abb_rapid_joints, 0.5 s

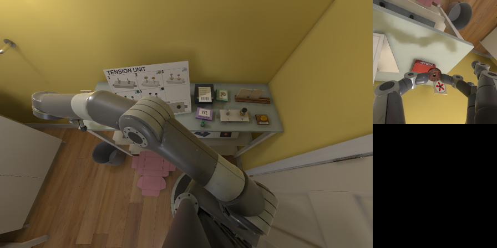R joints -87 56 24 56 -64 63 -36, 26 829 104, 25 42 -87, -78 62 8, 24, tips 0 -26 159, 30 95 177, 0 22 160, -30 94 176. Torso joints 685. Camera -8 191 713, 37 24 -90, 54 -84 0
MoveAbsJ [-87.2,55.9,23.6,56.4,-64.5,62.9,-36.5], vmax, fine, tool0;
g_MoveTo 24.4;
Set_thumb [0.0,-25.8,158.5];
Set_index [30.3,94.6,176.5];
Set_middle [0.0,21.9,160.5];
Set_ring [-30.3,94.1,176.5];
Set_torso [684.6];

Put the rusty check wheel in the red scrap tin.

MoveAbsJ [-86.0,63.8,23.7,41.2,-63.1,66.7,-47.4], vmax, fine, tool0;
g_MoveTo 9.9;
Set_thumb [0.0,-16.8,153.6];
Set_index [30.3,95.0,176.1];
Set_middle [0.0,7.4,153.4];
